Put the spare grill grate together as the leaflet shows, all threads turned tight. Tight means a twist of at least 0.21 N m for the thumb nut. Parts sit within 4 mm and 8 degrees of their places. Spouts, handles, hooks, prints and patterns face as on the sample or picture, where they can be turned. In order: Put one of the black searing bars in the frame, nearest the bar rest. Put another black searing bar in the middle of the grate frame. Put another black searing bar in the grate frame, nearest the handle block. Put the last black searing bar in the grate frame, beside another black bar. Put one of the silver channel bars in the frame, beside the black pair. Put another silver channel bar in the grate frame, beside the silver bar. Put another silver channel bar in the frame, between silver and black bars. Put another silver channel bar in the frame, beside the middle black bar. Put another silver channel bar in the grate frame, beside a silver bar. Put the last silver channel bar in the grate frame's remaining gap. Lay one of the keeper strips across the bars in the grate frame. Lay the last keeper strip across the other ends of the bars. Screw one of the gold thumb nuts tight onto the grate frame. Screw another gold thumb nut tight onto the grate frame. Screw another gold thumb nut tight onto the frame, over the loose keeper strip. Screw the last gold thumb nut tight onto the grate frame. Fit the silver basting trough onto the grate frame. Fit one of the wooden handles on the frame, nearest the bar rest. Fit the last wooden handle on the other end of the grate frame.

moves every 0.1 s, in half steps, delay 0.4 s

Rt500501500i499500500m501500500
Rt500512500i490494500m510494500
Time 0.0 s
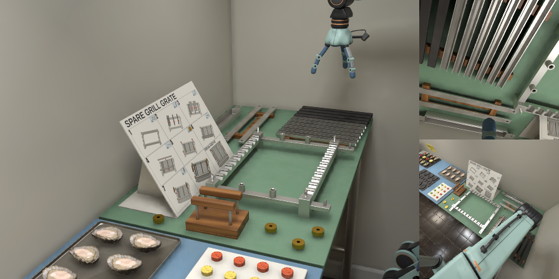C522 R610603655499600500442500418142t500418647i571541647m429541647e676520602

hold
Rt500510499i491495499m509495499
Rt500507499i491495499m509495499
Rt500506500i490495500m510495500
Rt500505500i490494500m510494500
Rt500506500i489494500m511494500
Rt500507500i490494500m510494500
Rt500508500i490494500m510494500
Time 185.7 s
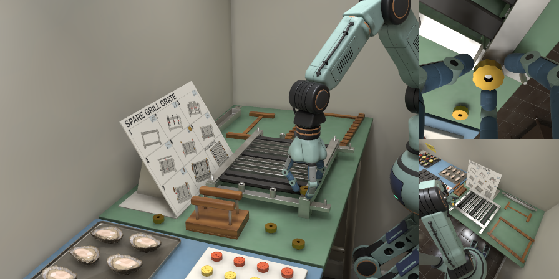C522 R558646517500600500597500476035t500474646i522513647m478512646e614539564

R500500500500480500500
hold
hold
Rt500504500i496498500m504498500
R498500499
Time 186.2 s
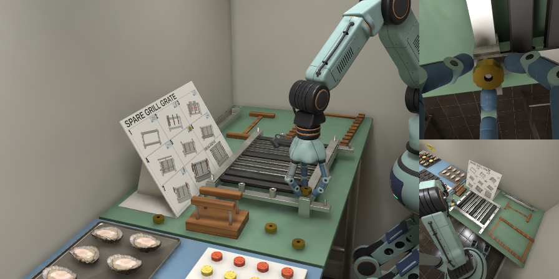C522 R558646517500600500588500548035t500474646i522513647m478512646e614539564

Rt500504500i496498500
R500500500500502500500t500504500i496497500m504498500
R500500500t500505500i499500500m504498500
R500500500500510500500t500503499i496498498m503498499
R500500500500548500500t500507496i489494494m510494495
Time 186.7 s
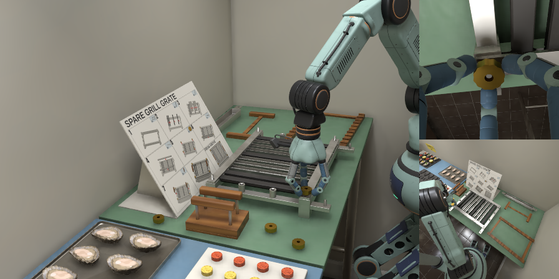C522 R558646517500600500587500549028t500478646i519511647m481511646e614539564

R500502500500588500500t500509495i486492493m512493493
R500500500500606500500i487493494
R500500500502610501500t500510495i486493493m512492493
R500500500502612501500t500512495i484492492m513491493
R500498500500610500500t500513494i482491490m515490491
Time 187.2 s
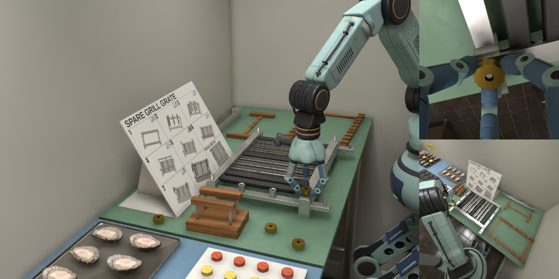C522 R558646517500600500599500515024t500480646i518510646m483510646e614539564

R500498500500612500500i482491491
R500500500502612501500
R500500500502612501500
R500498500500610500500
R500498500500610500500
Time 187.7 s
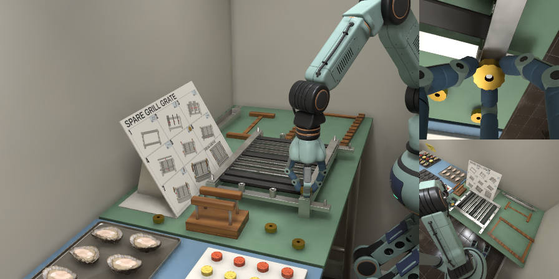C522 R558646517500600500563500422023t500480646i518510646m483510646e614539564

R500500500500610500500
R501500498502612501500
R501498498502608501500
R500498500500612500500
R500500500499612502500
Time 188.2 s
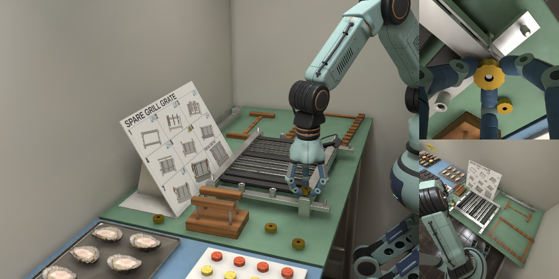C522 R558647517500600500464500407023t500480646i517509646m483510646e614539564

R500500500499612502500
R501498498500610500500
R501498498500612500500
R500500500502610501500
R500500500500610500500
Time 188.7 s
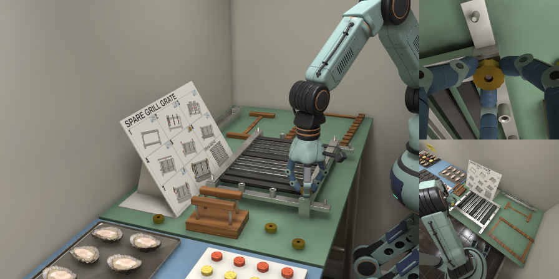C522 R558647517500600500401500483023t500480646i517510646m483509646e614539564

R501498498500610500500
R500498500500612500500
R500500500500610500500
R501500498502612501500
R501498498502612501500
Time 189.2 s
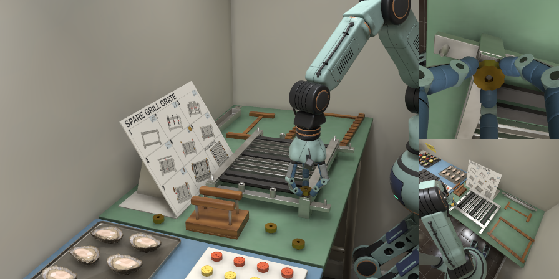C522 R558647517500600500437500578023t500480646i517510646m483510646e614539564

R500498500500610500500
R500500500500602500500
R501500498500562500500
R501498498500522500500
hold
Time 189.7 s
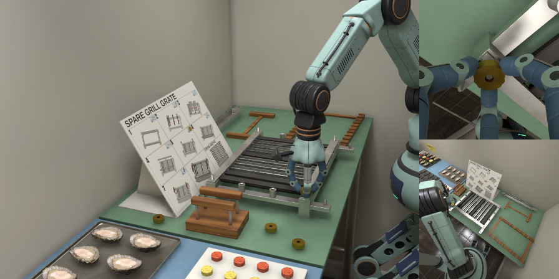C522 R558647517500600500536500593023t500480646i517510646m483510646e614539564

hold
Rt500509496i487493494m512492494
R500498500500492500500t500503499i495498498m504497498
R500500500500456500500t500499500i501500500m499501500
R500500500500418500500t500497500i503501500m497502500
R500500500500398500500t500497500i503501500
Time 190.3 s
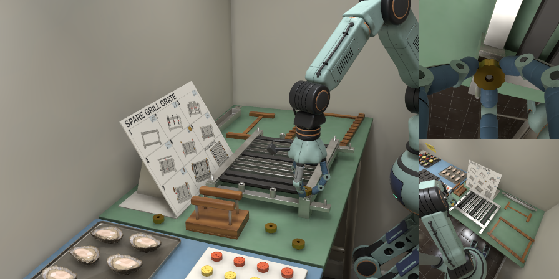C522 R558647517500600500560500580023t500480646i517510646m483510646e614539564

R500500500498396499500
R500500500498396499500i502501500
R500500500500396500500t500499500i502501500m499501500
R500500500500398500500t500498500m498501500
R500500500500398500500m498501501
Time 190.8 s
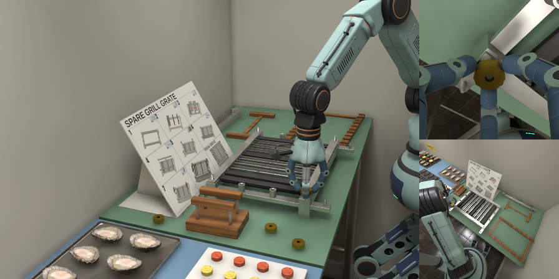C522 R558647517500600500503500600030t500477646i520512647m480511646e614539564

R500500500500396500500
R500500500501396498500
R500500500501398498500
R500500500498398499500
R500500500498396499500
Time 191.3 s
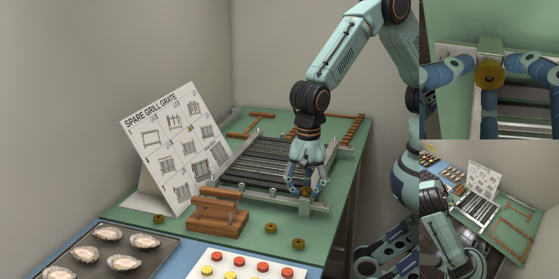C522 R558647517499600500419499558035t500475646i522513647m478513646e614539564

R500500500500396500500
R500500500500396500500
R500500500500396500500
R500500500500398500500
R500500500501394498500
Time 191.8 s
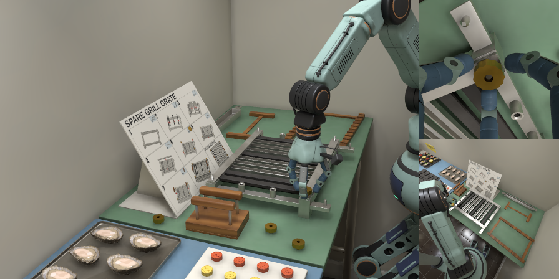C522 R558647517500600500406500466035t500474646i522513647m477513647e614539564

R500500500501394498500
R500500500498396499500
R500500500498398499500
R500500500500394500500
R500500500500398500500
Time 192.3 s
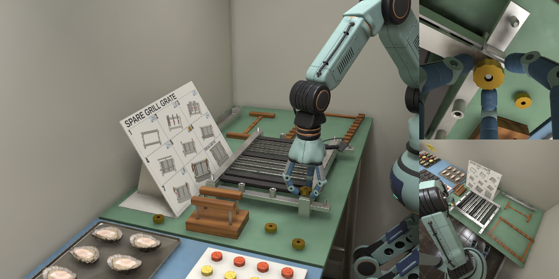C522 R558647517500600501477500403035t500474646i522513647m477513647e614539564

R500500500500396500500
R500500500500398500500
R500500500500396500500
R500500500500398500500
R500500500498398499500
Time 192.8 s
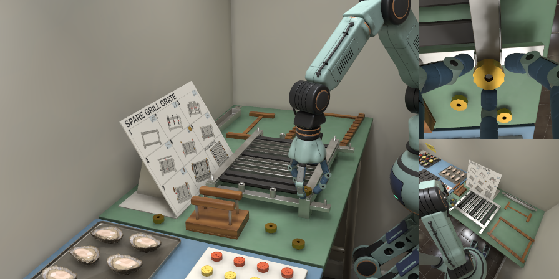C522 R558647517500600500567500426035t500474646i522513647m477513647e614539564

R500500500498396499500
R500500500500404500500
R500500500500440500500
R500500500500478500500
hold
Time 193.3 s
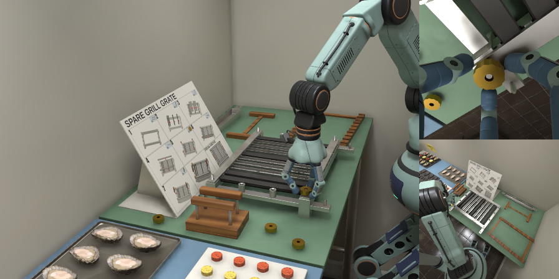C522 R558647517500600500599500514035t500474646i522513647m477513647e614539564

hold
Rt500504501i496497500m505497500
hold
R500500500500502500500t500505500i495497500m505497500
Rt500506500i495498500m505497500
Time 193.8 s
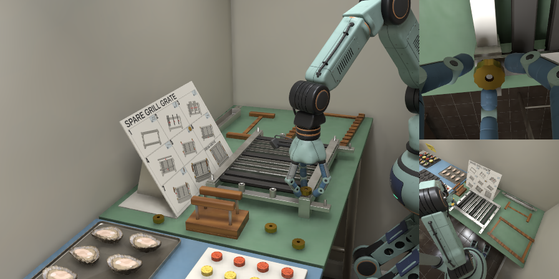C522 R558647517500600500587500549035t500474646i522513647m477513647e614539564

R500500500500502500500t500502499i499500499m502499499
R500500500500510500500t500506497i492496496m508495496
R500500500500548500500t500511494i486492492m515492491
R500500500500588500500t500515493i481490490m519489489
R500500500500606500500m517489490
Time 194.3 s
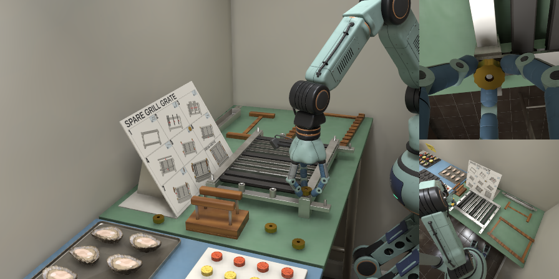C522 R558646517500600500588500548026t500479647i519511647m482511648e614539564

R500498500502610501500
R500498500502610501500
R500500500500610500500
R500498500500612500500
R500498500500608500500
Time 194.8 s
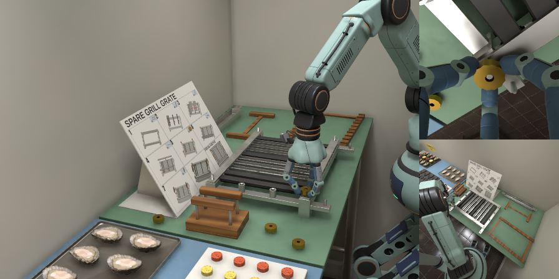C522 R558647517500600500596500474023t500480646i518510646m483510646e614539564

R501500498502610501500
R501498498502610501500
R501498498500612500500
R500498500499610502500
R500498500500612500500
